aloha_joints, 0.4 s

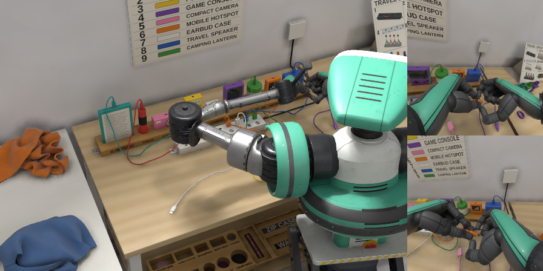R joints 75 50 -68 114 65 -46 69, 522 -1 139, -11 66 -75, 99 16 0, 15, tips 18 24 106, 18 65 107, 6 43 74, -10 40 66, -21 39 59. L joints 94 53 -89 127 36 -54 127, 518 8 162, 20 -73 -65, -95 -30 3, 0, tips 13 -36 127, 16 -53 126, 7 -45 63, -10 -42 56, -22 -42 51. Torso joints 199. Base. Camera -926 533 1324, 73 -9 -67, -12 -99 1
[1.637, 0.924, -1.554, 2.225, 0.626, -0.934, 2.219, 0.00, 0.013, -0.036, 0.127, 0.016, -0.053, 0.126, 0.007, -0.045, 0.063, -0.010, -0.042, 0.056, -0.022, -0.042, 0.051, 1.314, 0.867, -1.191, 1.993, 1.141, -0.804, 1.213, 0.16, 0.018, 0.024, 0.106, 0.018, 0.065, 0.107, 0.006, 0.043, 0.074, -0.010, 0.040, 0.066, -0.021, 0.039, 0.059, 0.199, 0.000, 0.000, 0.000]

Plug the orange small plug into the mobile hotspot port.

[1.692, 0.906, -1.578, 2.197, 0.690, -0.954, 2.177, 0.00, 0.016, -0.056, 0.121, 0.018, -0.041, 0.122, 0.007, -0.045, 0.063, -0.010, -0.042, 0.057, -0.021, -0.042, 0.051, 1.313, 0.925, -1.171, 1.990, 1.222, -0.790, 1.136, 0.12, 0.019, 0.027, 0.106, 0.018, 0.065, 0.107, 0.006, 0.043, 0.074, -0.010, 0.041, 0.066, -0.022, 0.039, 0.059, 0.199, 0.000, 0.000, 0.000]
